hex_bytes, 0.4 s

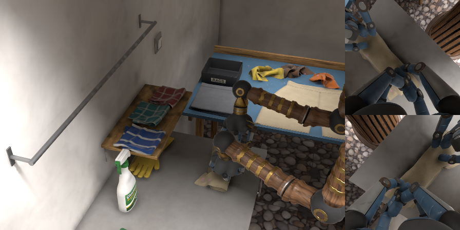R 267 1248 1434, -4 96 -28, -94 5 32, 30, tips 0 -5 175, -25 0 113, 0 44 178, 16 0 147. L 224 1250 1294, 18 91 37, 94 -5 -32, 24, tips 0 4 174, -25 0 113, 1 -40 179, 16 0 147. Base. Camera 2206, -1 59 81, 100 1 0

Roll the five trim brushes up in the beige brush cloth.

8007B5803800800800D8480080080080080080080080080080080080080086480F800800800DA88008008008008008008017D6801800800800800800800
